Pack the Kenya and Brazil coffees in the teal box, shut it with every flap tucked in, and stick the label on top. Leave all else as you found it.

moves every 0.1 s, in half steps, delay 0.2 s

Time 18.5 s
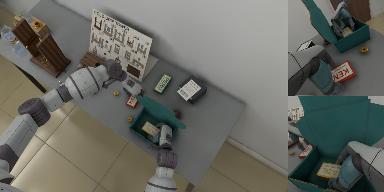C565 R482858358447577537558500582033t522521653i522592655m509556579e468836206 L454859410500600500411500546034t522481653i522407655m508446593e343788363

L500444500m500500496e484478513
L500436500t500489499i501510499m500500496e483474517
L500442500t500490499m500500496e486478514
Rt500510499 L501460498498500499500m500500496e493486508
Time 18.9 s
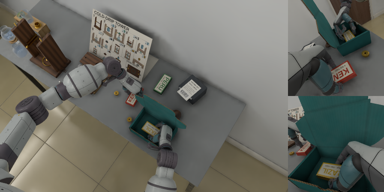C565 R482858358447577537558500582033t522521653i522592655m509556579e468836206 L454849410500600501411499546032t521479653i522408655m508446588e340784366

L500480500m500500496
hold
L500500500m500500496
hold
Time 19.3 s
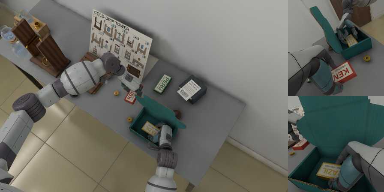C565 R482858358447577537558500582033t522521653i522592655m509556579e468836206 L454844410500600500411500546031t521479653i522408655m508446583e339782367

hold
Lm500498498
Rt500505500i500495500 L496496500500494500500
R500498500t501500500i500499500 L487486501500486500500
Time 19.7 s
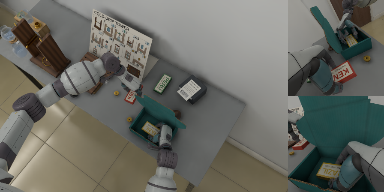C565 R482858358447577537558500582033t522521653i522592655m509556579e468836206 L454844410500600500411500546031t521479653i522408655m508446580e339782367

Rt500499500i500501500 L470480499500478500500
L455478493500470500500
Rt500499500i500501500 L448484484500466500500
Ri500501500 L449484476501464498500
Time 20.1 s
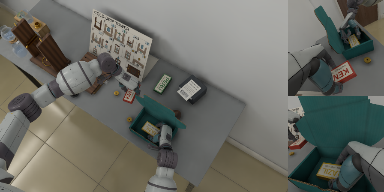C565 R482858358447577537558500582036t522519653i521593655m509556579e468836206 L450841410499600500406499535032t521479653i522408655m508444579e334782367

R503490499t500496500i500503500e496500500 L455488465501464498500
R508474495t500497500e502498501 L464488456500464500500
R514454491t500498500i500503500m500499502 L476490446498464499500
R520438486t500501500m500499507 L490494438498466499500
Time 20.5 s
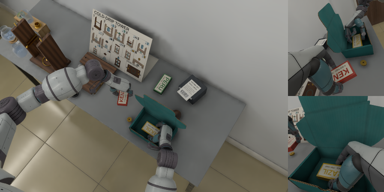C565 R483856357447576537558500582040t522516653i521596655m509556579e468836206 L439837403500600501400500506032t521479653i522408655m508444579e311783362

R528430479504502500500 L506494434500466500500
R537436465511508500500i500501500m500500507 L519494434500464500500
R549450446517514500500m500500507 L530496434500464500500
R560464433522518500500m500499506 L537496437500464500500
